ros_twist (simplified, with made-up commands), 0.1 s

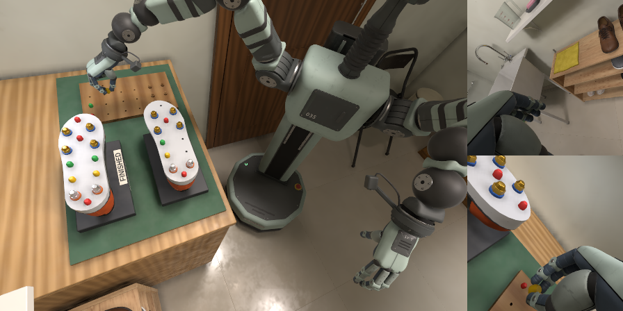R 361 -652 178, 1 0 -100, 70 -71 1, 7, tips 12 28 104, 20 48 105, 6 48 105, -8 35 50. L 545 135 249, 0 0 -100, -100 0 0, 81, tips 13 10 103, 18 -89 104, 3 -89 105, -11 -90 102. Base. Camera 750 -158 737, -53 -8 -84, -38 91 15

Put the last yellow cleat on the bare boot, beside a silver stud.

right_twist: {linear: {x: 0.049, y: 0.185, z: 0.145}, angular: {x: 0.00, y: -0.01, z: 0.28}}
right_gripper: {position: 0.000}
right_thumb: {thumb_x: 0.000, thumb_y: 0.000, thumb_z: 0.000}
right_index: {index_x: 0.000, index_y: 0.000, index_z: 0.000}
right_middle: {middle_x: 0.000, middle_y: 0.000, middle_z: 0.000}
right_ring: {ring_x: 0.000, ring_y: 0.000, ring_z: 0.000}
left_twist: {linear: {x: 0.000, y: 0.000, z: 0.000}, angular: {x: 0.00, y: 0.00, z: 0.00}}
left_gripper: {position: 0.081}
left_thumb: {thumb_x: 0.000, thumb_y: 0.000, thumb_z: 0.000}
left_index: {index_x: 0.000, index_y: 0.000, index_z: 0.000}
left_middle: {middle_x: 0.000, middle_y: 0.000, middle_z: 0.000}
left_ring: {ring_x: 0.000, ring_y: 0.000, ring_z: 0.000}
cmd_vel: {linear: {x: 0.000, y: 0.000}, angular: {z: 0.00}}
